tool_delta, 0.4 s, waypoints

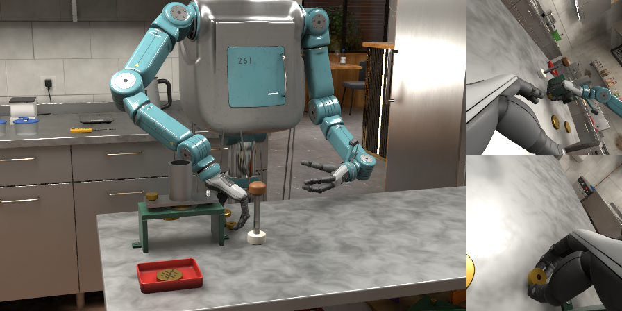R 1 540 1472, -1 100 0, 94 1 -34, 22, tips 15 25 124, 21 63 126, 4 60 125. L 222 459 1690, -99 -13 -1, 3 -31 95, 96, tips 15 12 123, 21 -106 124, 4 -106 125. Base. Camera 556, 0 23 97, 100 -1 0

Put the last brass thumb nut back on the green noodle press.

R500499467497497500484t501513498i500490497m500496499 L500500500 B500500500
